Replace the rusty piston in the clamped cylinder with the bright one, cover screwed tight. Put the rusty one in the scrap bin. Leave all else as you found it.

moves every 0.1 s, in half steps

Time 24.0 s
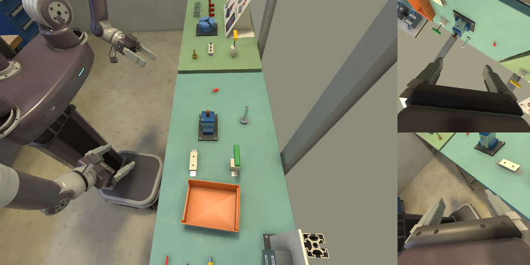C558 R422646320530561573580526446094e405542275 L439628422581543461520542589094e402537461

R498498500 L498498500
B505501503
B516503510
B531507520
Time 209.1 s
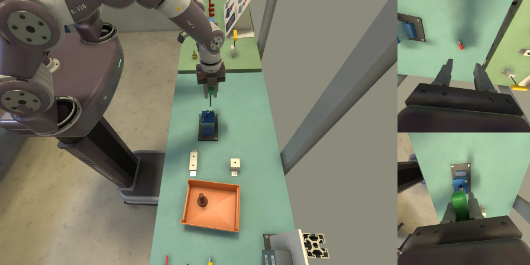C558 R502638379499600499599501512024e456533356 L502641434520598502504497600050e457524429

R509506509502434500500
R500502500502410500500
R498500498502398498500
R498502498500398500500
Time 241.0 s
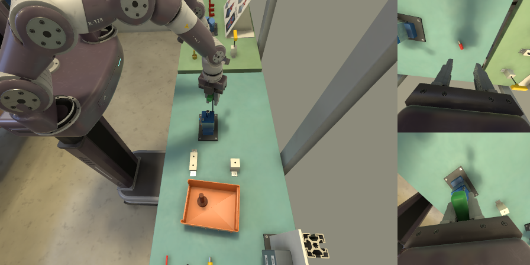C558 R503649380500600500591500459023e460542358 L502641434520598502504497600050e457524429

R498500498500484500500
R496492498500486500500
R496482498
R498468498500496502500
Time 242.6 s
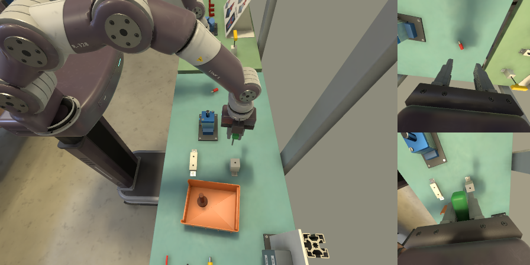C558 R521641330499600501599501486023e466538329 L502641434520598502504497600050e457524429

R523548427498492498500
R514556458500490498500
R505554485500490498500
R498540500498492498500
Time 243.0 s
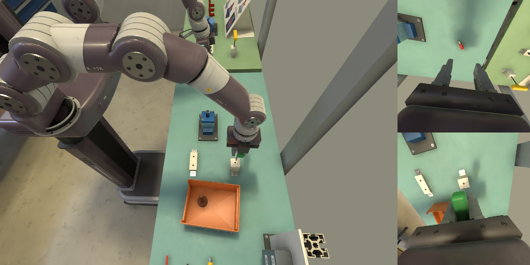C558 R524651323499600500600501492023e470549324 L502641434520598502504497600050e457524429

R496524502500492498500
R498510502
R496504500500498500500
hold
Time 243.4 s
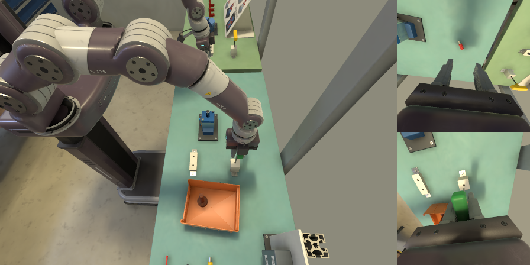C558 R523655323500600500600500496023e471551324 L502641434520598502504497600050e457524429

R498500500
hold
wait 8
R496498500
hold
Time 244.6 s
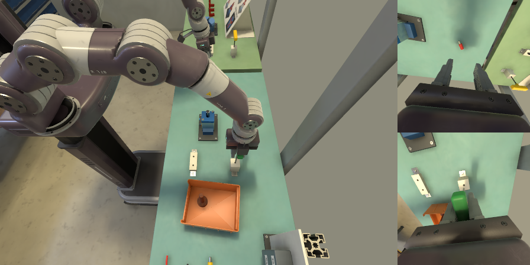C558 R523655323500600500600500496023e471552324 L502641434520598502504497600050e457524429

hold
R498506504
R501516506
R500518504
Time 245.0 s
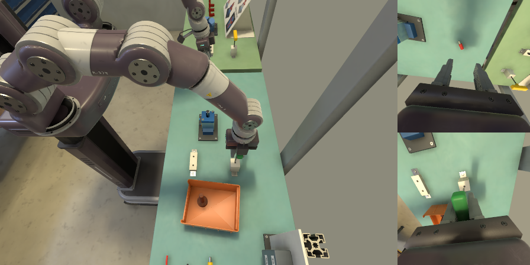C558 R523657324499600500600501496023e471553324 L502641434520598502504497600050e457524429

R498514502
R498510500
R498508500
hold
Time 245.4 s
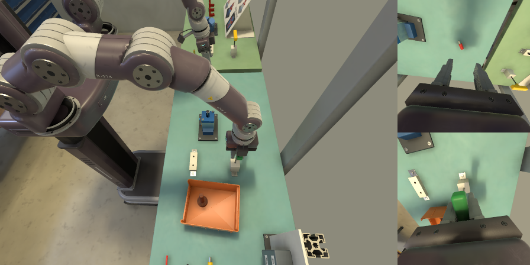C558 R524660324500600500600500496023e472556324 L502641434520598502504497600050e457524429

hold
hold
R496514498
R496530498
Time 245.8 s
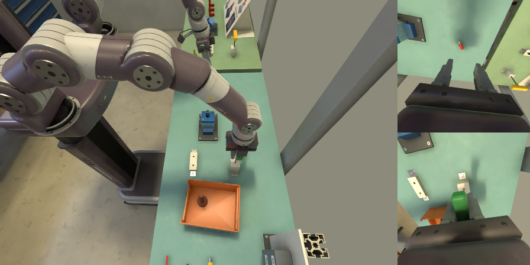C558 R524660324500600500600500496023e472557324 L502641434520598502504497600050e457524429

R498538500
R498538500
R498530500
R498520500
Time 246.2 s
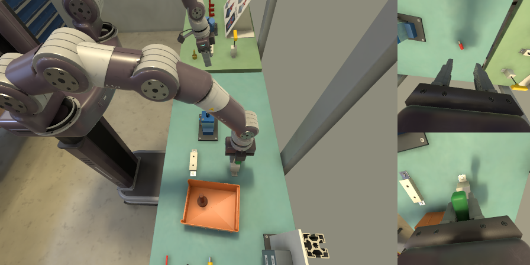C558 R523670324499600500600501496023e473564324 L502641434520598502504497600050e457524429

hold
hold
hold
R498498498500500500536
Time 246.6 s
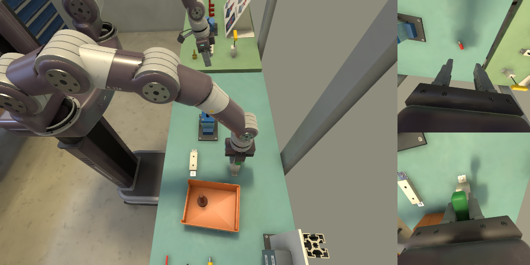C558 R523671324500600500600500496023e473565325 L502641434520598502504497600050e457524429

hold
hold
R496498500
R496488500
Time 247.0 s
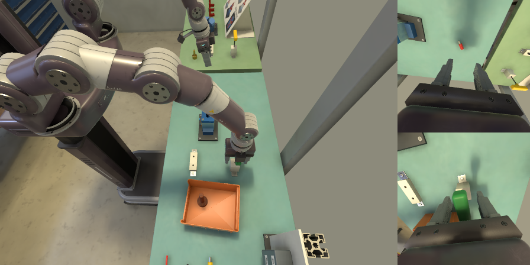C558 R523671324500600500600500496059e473565324 L502641434520598502504497600050e457524429

R498470500
R498446500
R498420500
R488408501
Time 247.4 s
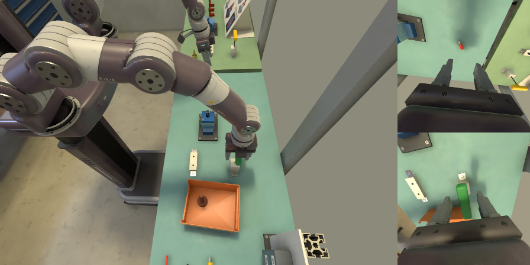C558 R524660324500600500600500496059e472556325 L502641434520598502504497600050e457524429

R472410501500500500500
R464430500
R462456500
R472478501
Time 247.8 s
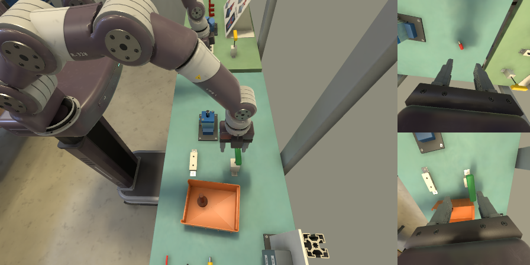C558 R517646324501600500600499496059e466540325 L502641434520598502504497600050e457524429

hold
R496498500
hold
hold
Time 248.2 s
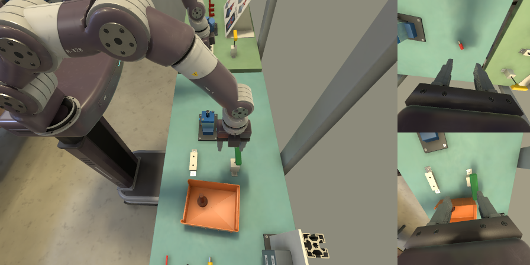C558 R516645324500600500600500496059e466539325 L502641434520598502504497600050e457524429

hold
hold
hold
hold
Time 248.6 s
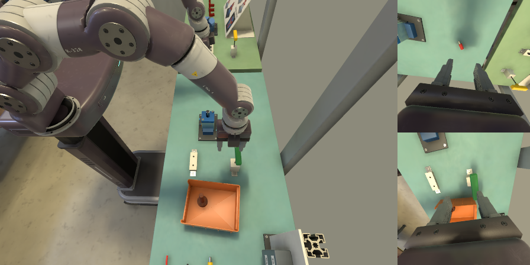C558 R516645324500600500600500496059e466539325 L502641434520598502504497600050e457524429

hold
hold
hold
hold
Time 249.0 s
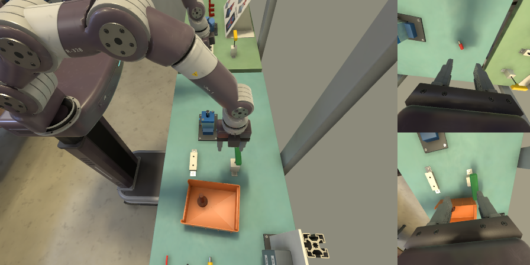C558 R516645324500600500600500496059e466539325 L502641434520598502504497600050e457524429

hold
hold
hold
hold
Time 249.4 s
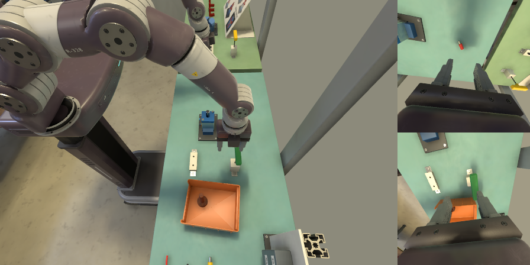C558 R516645324500600500600500496059e466539325 L502641434520598502504497600050e457524429

done
